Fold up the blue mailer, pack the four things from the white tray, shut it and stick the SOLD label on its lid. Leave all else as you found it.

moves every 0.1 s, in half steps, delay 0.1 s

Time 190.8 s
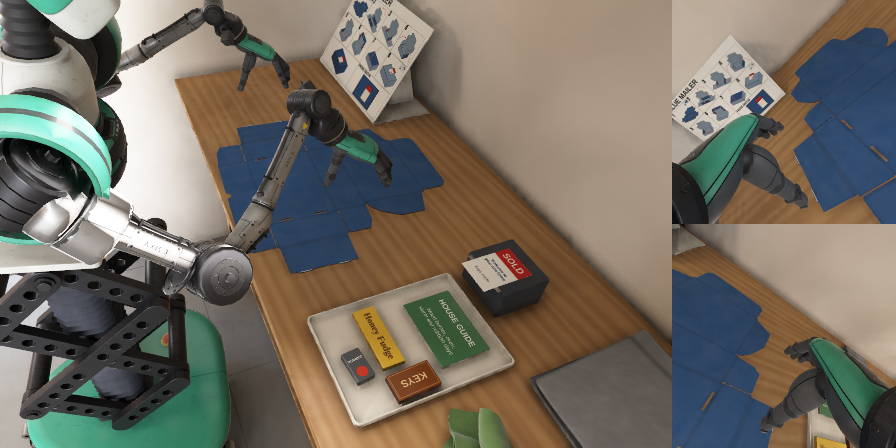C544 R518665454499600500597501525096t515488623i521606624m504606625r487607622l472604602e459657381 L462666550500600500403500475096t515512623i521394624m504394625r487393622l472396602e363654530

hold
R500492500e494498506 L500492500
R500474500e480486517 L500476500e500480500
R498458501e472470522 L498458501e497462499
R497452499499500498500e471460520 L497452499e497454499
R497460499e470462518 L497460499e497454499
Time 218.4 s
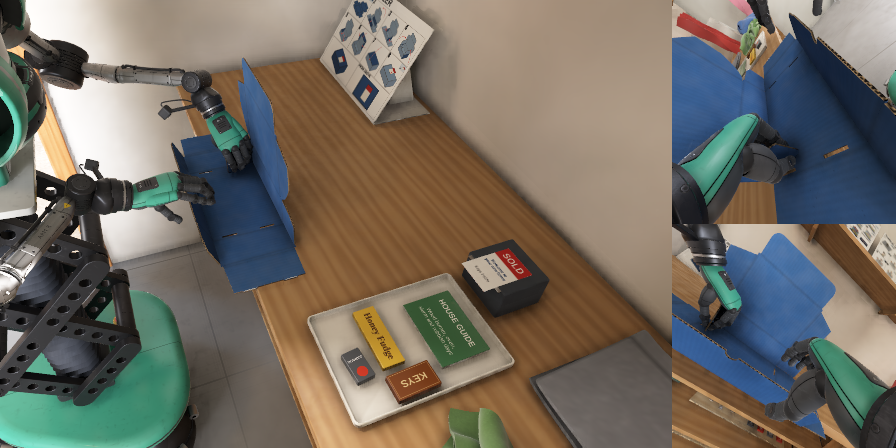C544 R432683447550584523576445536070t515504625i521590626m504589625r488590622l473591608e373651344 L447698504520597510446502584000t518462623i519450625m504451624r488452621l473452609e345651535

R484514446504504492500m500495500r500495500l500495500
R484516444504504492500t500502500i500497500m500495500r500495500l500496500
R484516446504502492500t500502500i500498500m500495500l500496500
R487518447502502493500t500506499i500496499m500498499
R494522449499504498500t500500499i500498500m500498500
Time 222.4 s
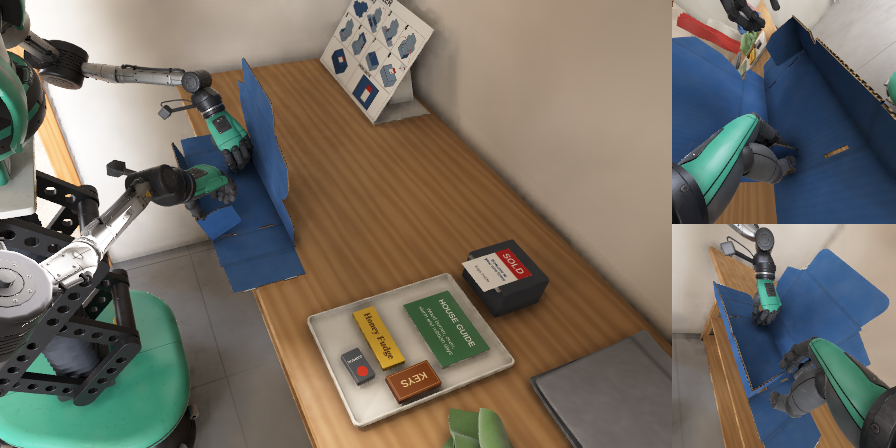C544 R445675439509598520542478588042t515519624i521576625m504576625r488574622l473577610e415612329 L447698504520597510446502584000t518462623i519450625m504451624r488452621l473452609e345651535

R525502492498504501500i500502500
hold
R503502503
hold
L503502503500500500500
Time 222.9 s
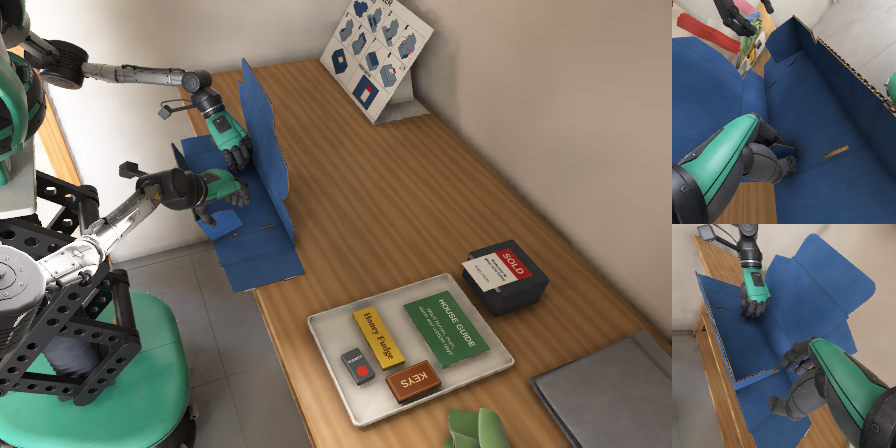C544 R450675437509598518545479587049t515515624i521579625m504579625r488580622l473581609e415609328 L447698504520597510446502584000t518462623i519450625m504451624r488452621l473452609e345651535

hold
hold
L500506500
hold
R504500499 L499510503501500502500
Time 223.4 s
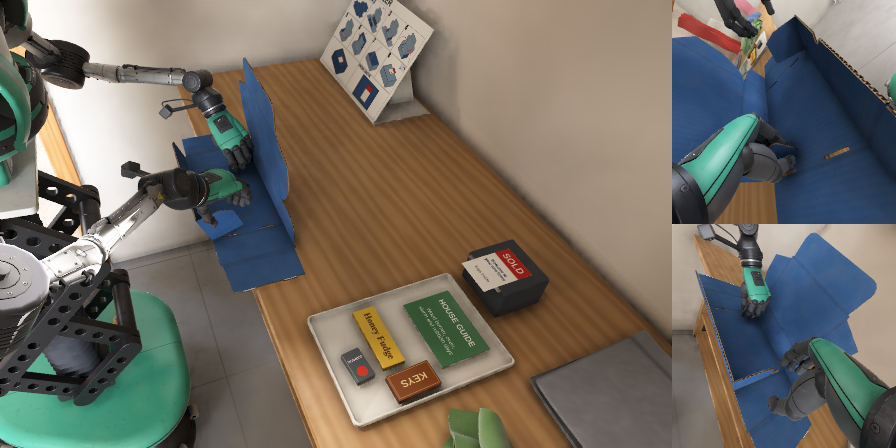C544 R451675437509598518545480587049t515515624i521579625m504579625r488580622l473581609e415609328 L447697504520597510446502584000t518461623i520448625m504450625r488452621l473452609e345651535

R518498490502504499500 L493526504501500504500
R535498480502508499500 L487538506504500505500
R562508471500508500500 L485540507
R585520465498508501500 L487542506503500508500
R593536469498500501500
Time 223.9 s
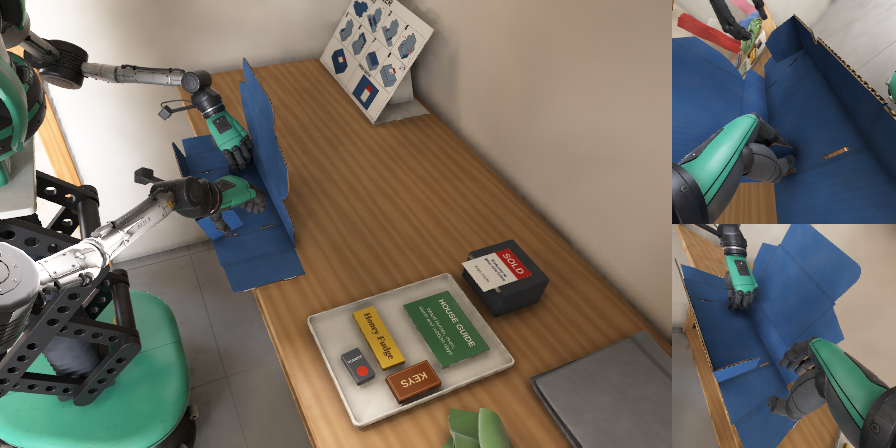C544 R461675431511598518549479584049t515515624i521579625m504579625r488580622l473581609e415606327 L447697504520597511446502584000t518461623i519448625m504450625r488452621l473452609e345651535

R592548474500494500500
R593552482500490500500
R589550496500486500500
R571542525499484498500
R546534550499486498500
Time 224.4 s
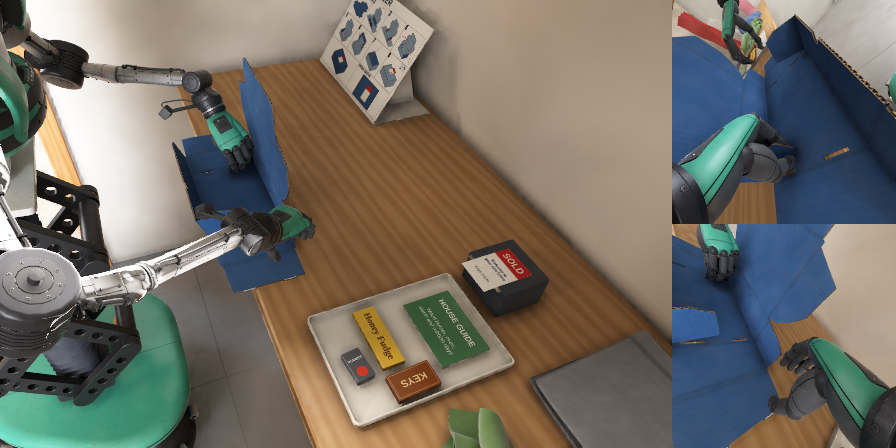C544 R484688427508598519542479588049t515515624i521579625m504579625r488580622l473581609e420616334 L447698504520597510446502584000t518461623i519448625m504450625r488452621l473452609e345651535

R511518558499492498500
R477506550
R453500522
R441502499500500500500
R439502499
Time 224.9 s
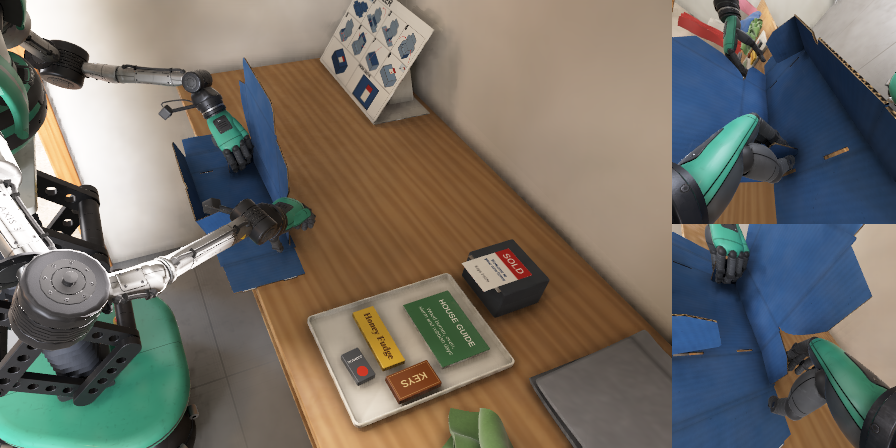C544 R481691437508598519538479590050t515515624i520579625m504579625r488580622l473581609e424624341 L447698504520597510446502584000t518461623i519448625m504450625r488452621l473452609e345651535

R437502513
R439502526499504503500i501499500
R447502539499510503500
R458502552500516500500i501500501m500500501
R466502562500520500500i502502501
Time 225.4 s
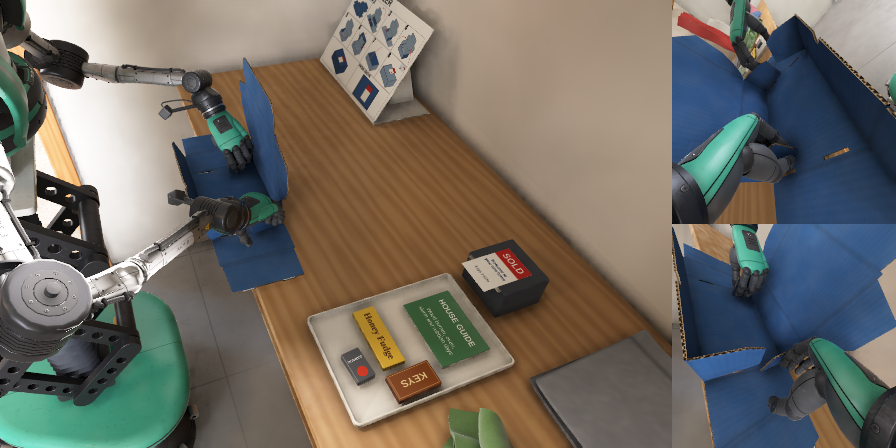C544 R465692442509598519543479588049t515515624i520577625m504579625r488580622l473581609e419624337 L447698504520597510446502584000t518461623i519448625m504450625r488452621l473452609e345651535

R475500570500524500500
R492500572500528500500
R508500569500530500500m500501500
R518500559498528501500i499500499
R514500535497518499500
